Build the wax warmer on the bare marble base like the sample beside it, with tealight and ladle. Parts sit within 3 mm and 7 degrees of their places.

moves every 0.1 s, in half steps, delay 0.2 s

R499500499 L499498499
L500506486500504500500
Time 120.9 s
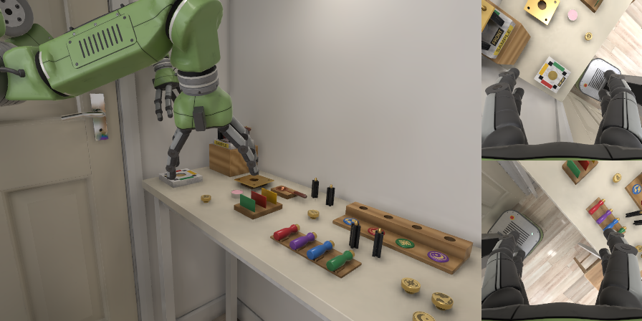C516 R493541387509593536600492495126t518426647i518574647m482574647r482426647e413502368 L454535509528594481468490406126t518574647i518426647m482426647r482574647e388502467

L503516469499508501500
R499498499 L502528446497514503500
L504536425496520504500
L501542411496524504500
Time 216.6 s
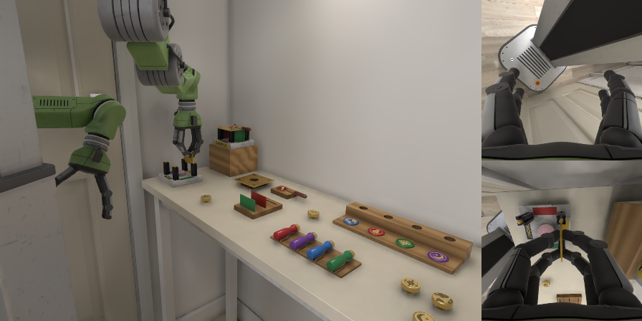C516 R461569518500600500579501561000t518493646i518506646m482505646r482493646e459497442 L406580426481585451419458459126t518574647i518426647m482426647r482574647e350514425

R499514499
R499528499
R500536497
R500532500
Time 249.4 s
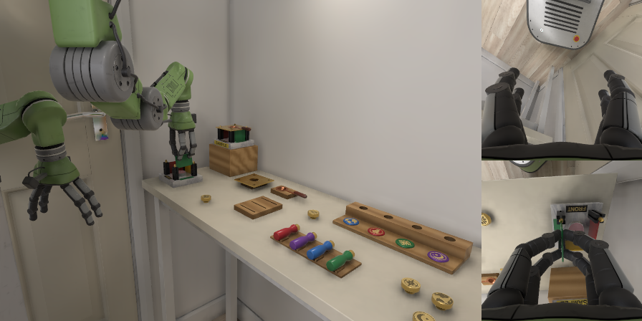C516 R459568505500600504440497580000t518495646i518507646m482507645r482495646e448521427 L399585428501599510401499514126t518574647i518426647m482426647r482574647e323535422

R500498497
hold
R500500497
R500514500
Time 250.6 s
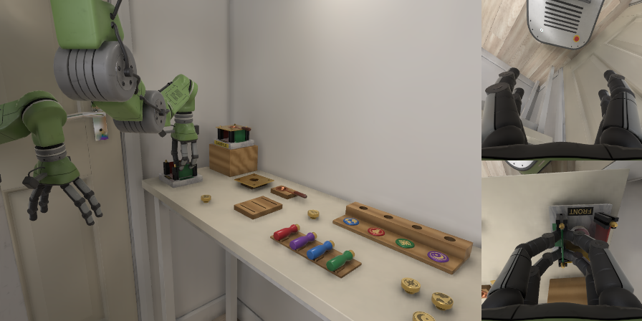C516 R459577506498600502440497580000t518495646i518507646m482507645r482495646e449523428 L399585428501599510401499514126t518574647i518426647m482426647r482574647e323535422

R500498497
Rt500518491i500472483m500474485r500524487
Rt500506497i500490495m500490496r500509496
R500496497t500499500i500501500m500501500r500499500
Rt500499500i500501500m500501500
Rt500499500i500501500m500501500r500499500
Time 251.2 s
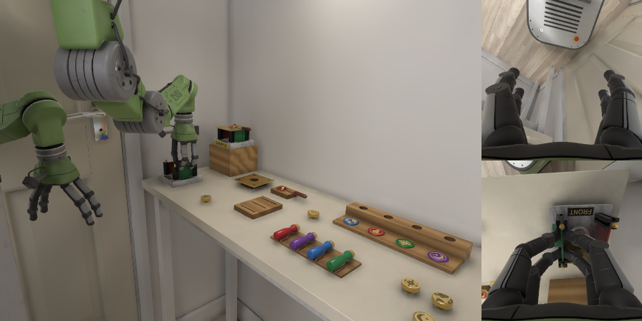C516 R459578506498600502440497580000t518494646i518508646m482508646r482494646e449523428 L399585428501599510401499514126t518574647i518426647m482426647r482574647e323535422

Rt500498499i500501499m500502499r500499499
Rt500494499i500505499m500505499r500494499
Rt500488500i500511500m500512500r500488500
Rt500484501i500516501m500516501r500483501
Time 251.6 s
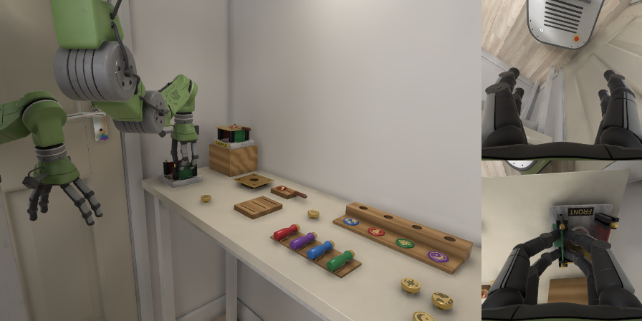C516 R459577505498600502440497580003t518491646i518510646m482511646r482492646e449523428 L399585428501599510401499514126t518574647i518426647m482426647r482574647e323535422

Rt500482501i500518501m500519501r500481501
Rt500484500i500516500m500517500r500483500
Rt500490500m500510500
R500490500t500499500i500501500m500500501r500498500e500504503 Le500498500
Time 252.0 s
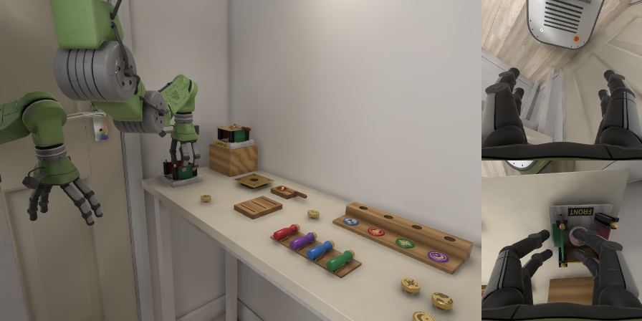C516 R459577505498600502440497580040t518471647i518528647m482529646r482473647e449523428 L399585428501599510401499514126t518574647i518426647m482426647r482574647e323535422

R501470499t500497500i500504500m500502500r500496500
R513454493t500492500i500509500m500508500r500491500
R544456476500498500500t500486500i500515500m500514500r500486500
R576468465499496499500t500484500i500517500m500517500r500483500
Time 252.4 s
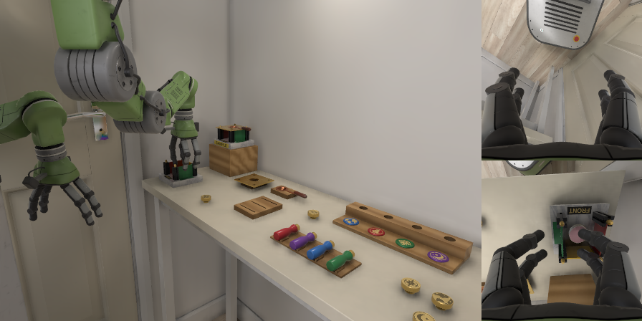C516 R460573506498600502440497580054t518464647i518535647m482535647r482465646e449523429 L399585428501599510401499514126t518574647i518426647m482426647r482574647e322534422

R596482462499496499500t500483500i500518500m500518500r500482500
R604494468499496499500t500486500i500516500m500516500r500484500
R610500476499494499500t500490500
R610500488499494499500i500505499
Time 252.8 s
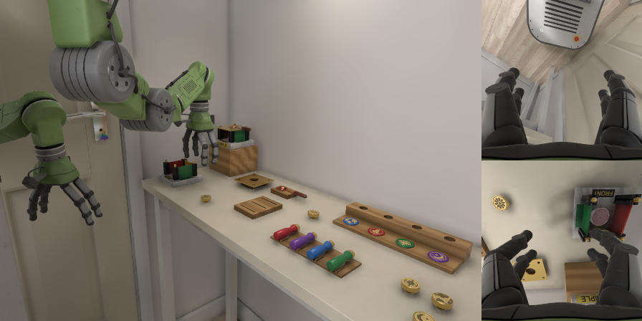C516 R476568499498600502438497578096t518444647i518556647m482555647r482445647e454521426 L399585428501599510401499514126t518574647i518426647m482426647r482574647e322534422

R609498498497494497500
R609498506
R609498517500496497500
R595512523500496497500
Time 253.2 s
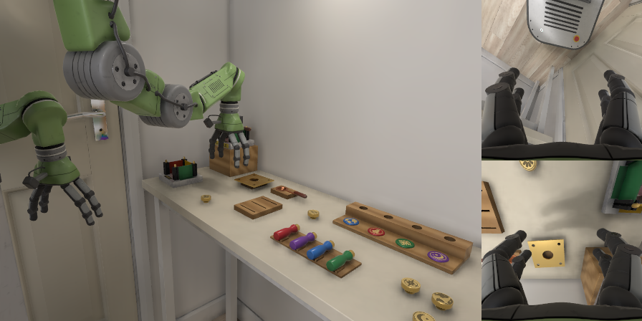C516 R499568497499600500434499575110t518437647i518563647m482562647r482438647e463519429 L399585428501599510401499514126t518574647i518426647m482426647r482574647e322534422

R567544521
R535568512500498497500
R513566504
R501546501
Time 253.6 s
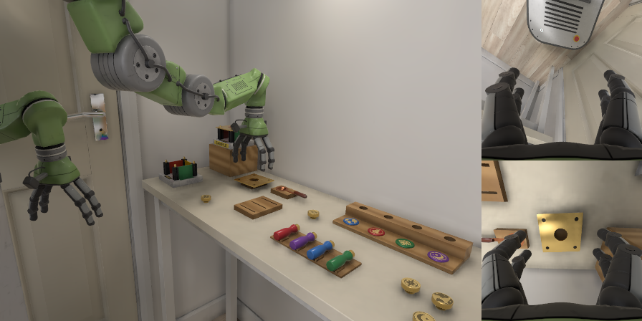C516 R517574502499600499433500574110t518437647i518563646m482562647r482438647e475514437 L399585428501599510401499514126t518574647i518426647m482426647r482574647e322534422

R496522499503500497500
R496506499
hold
hold
